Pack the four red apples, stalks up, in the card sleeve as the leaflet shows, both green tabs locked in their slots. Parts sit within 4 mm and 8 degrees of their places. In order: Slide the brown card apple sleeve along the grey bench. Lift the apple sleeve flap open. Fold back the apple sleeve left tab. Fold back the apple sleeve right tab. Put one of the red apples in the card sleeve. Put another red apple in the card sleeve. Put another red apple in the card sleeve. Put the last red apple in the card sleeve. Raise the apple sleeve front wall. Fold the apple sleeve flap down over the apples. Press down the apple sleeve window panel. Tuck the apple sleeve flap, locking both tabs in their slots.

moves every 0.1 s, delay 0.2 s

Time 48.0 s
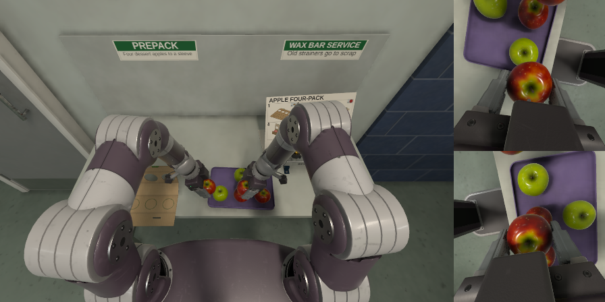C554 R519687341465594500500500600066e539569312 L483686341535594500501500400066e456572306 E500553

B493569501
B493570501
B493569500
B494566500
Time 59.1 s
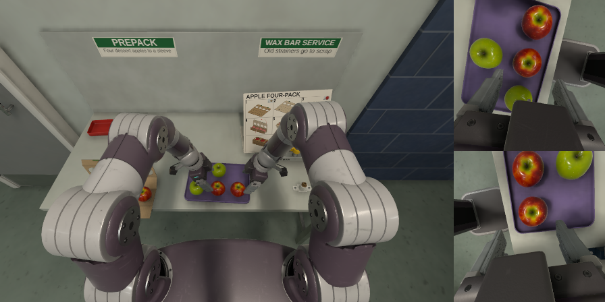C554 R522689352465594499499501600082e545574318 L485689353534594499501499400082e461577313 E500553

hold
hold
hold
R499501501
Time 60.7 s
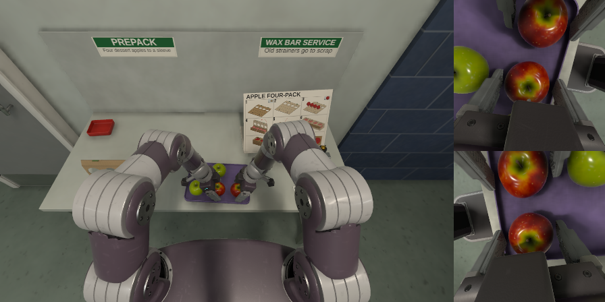C554 R513710350466594500499500600082e538592323 L492710350534594500501500400082e467595318 E500553

hold
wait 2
L500499498
R500499498
hold
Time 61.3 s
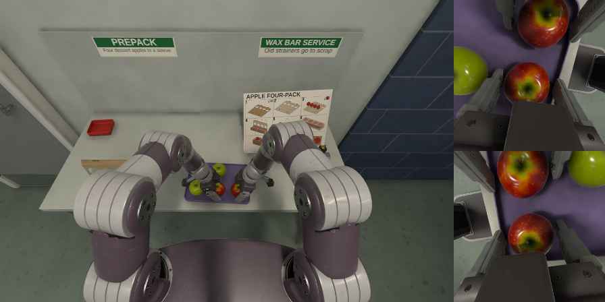C554 R513710351466594500499499600082e538592323 L492711350534594500501500400082e467595318 E500553

hold
L500499499
hold
R500499499500500500497 L500499499500500500497
hold
R500499499500500500497 L500499499500500500497
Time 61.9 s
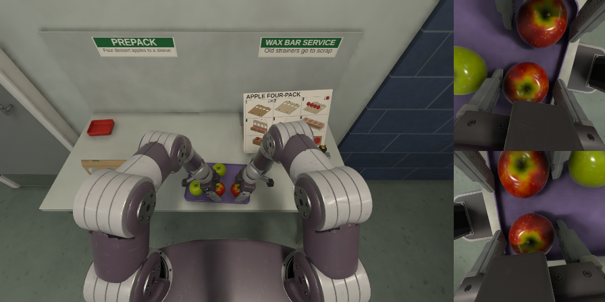C554 R513710350466594500499499600082e538592323 L492711350534594500501500400082e467595318 E500553

hold
R500499499500500500497 L500499499500500500497
hold
R500500499500500500497 L500499499500500500497
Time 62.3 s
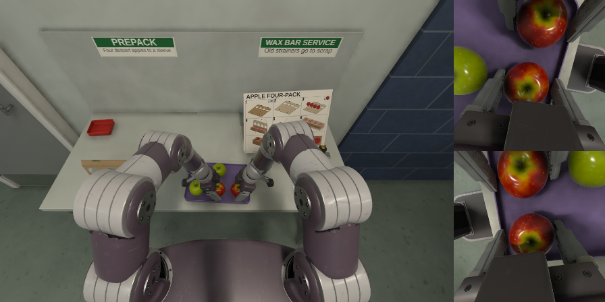C554 R513710350466594500499500600073e538592323 L492711350534594500501500400073e467595318 E500553

hold
R500499499500500500497 L500500499501500500497
hold
R500499499500500500497 L500499499500500500497
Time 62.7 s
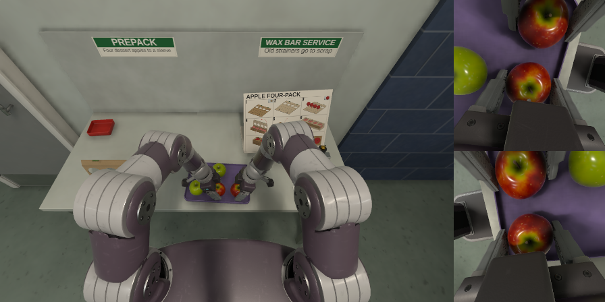C554 R513710350466594500499500600067e538592323 L492711350534594500501500400067e467595318 E500553

hold
R500499499500500500497 L500499499500500500497
R500499499501500500497 L500499499500500500497
R500493499501500500497 L500493499500500500497
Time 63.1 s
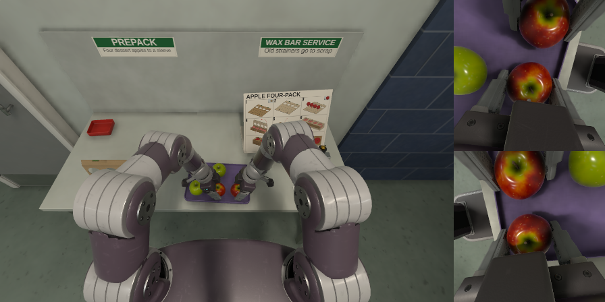C554 R513710350466594500499500600066e538592323 L492711350534594500501500400066e467595318 E500553

R500482499500500500497 L500482499500500500497
R501468499500500500497 L500468498500500500497
R502456497 L498455496
R509454489500500500497 L490452489500500500497
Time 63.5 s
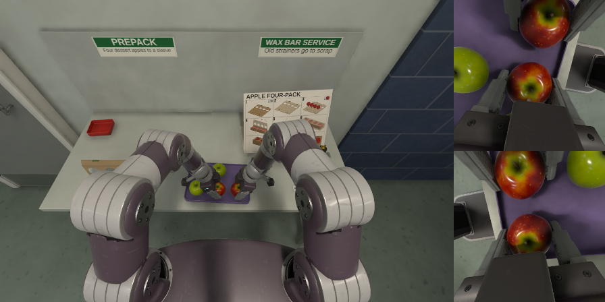C554 R513705350466594500499500600066e539586321 L492706350534594500501500400066e466589315 E500553

R521459475 L478458477
R522472474499501501500 L478472475500501500500
R512487484 L488487485
R503497496499500500500 L497497496
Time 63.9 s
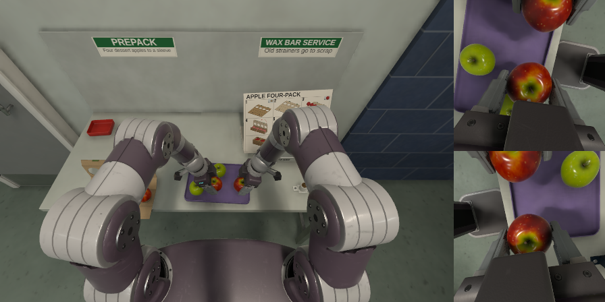C554 R519688344466594501499499600066e544570312 L486688344534594501501501400066e461573306 E500553

hold
R500500500
hold
hold
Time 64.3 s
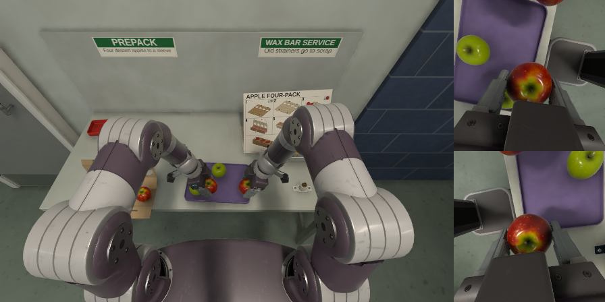C554 R521686342466594500500500600066e544570311 L484686342534594500500500400066e461573306 E500553

R500498496 L500498497
L500498498
hold
hold
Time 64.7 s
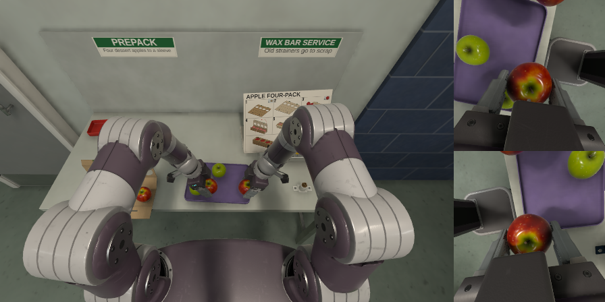C554 R521686342466594500500500600066e544570312 L485686342534594500500500400066e461572306 E500553

hold
hold
B500504500
B500511500
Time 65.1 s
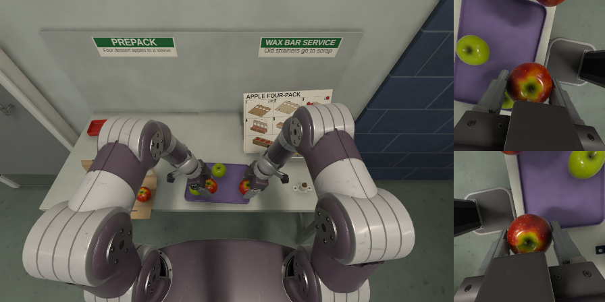C554 R521686342466594500500500600066e544570311 L485686342534594500500500400066e461572306 E500553

R499499499 B500520500
B500528500
B499536501
B499543501
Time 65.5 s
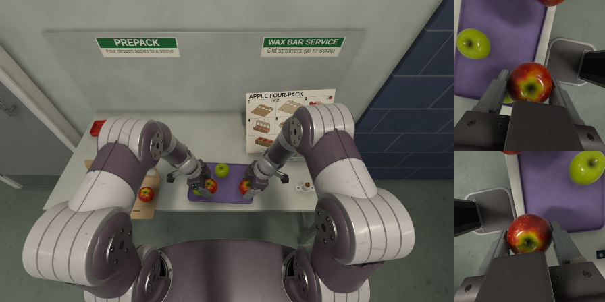C554 R520686342465594500500500600066e543570311 L484686342534594500500500400066e459572306 E500553

B499550501
B499555500
B499560500
B500565501
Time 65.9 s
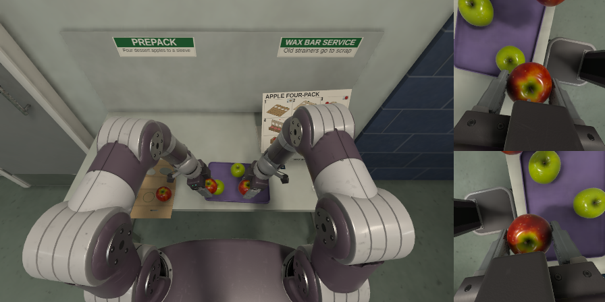C554 R521686342466594500500500600066e544570311 L484686342534594500500500400066e460572306 E500553

B500569501
B499571501
B499571501
B499572501
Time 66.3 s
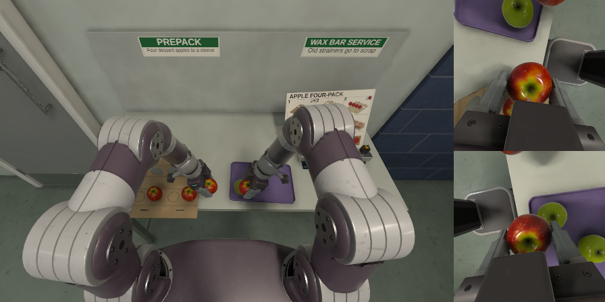C554 R521686342466594500500500600066e544570311 L485686342534594500500500400066e461572306 E500553

B499570501
B499569501
B499567500
B499561500
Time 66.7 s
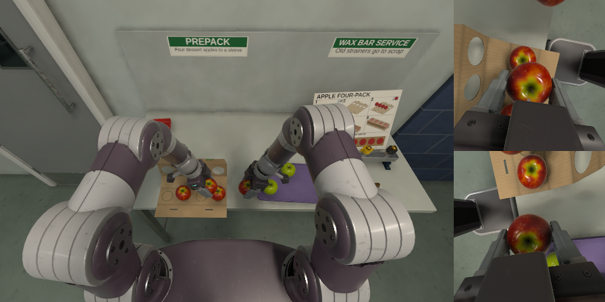C554 R521686342466594500500500600066e544570312 L484686342534594500500500400066e461572306 E500553

B499557501
B499552501
B499545501
B500539500
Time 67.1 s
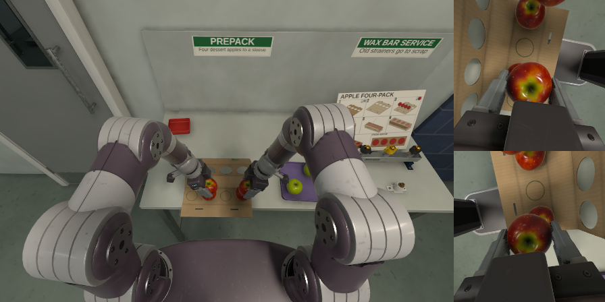C554 R521686342466594500500500600066e545570311 L485686342535594500500500400066e462572306 E500553

B500531500
B500523500
B500514500
hold
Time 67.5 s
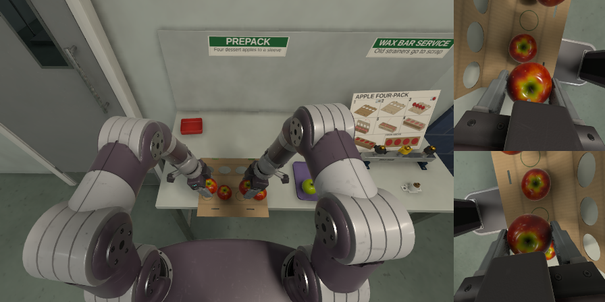C554 R522686342466594500500500600066e546570311 L485686342535594500500500400066e462572306 E500553

hold
hold
hold
L498499499
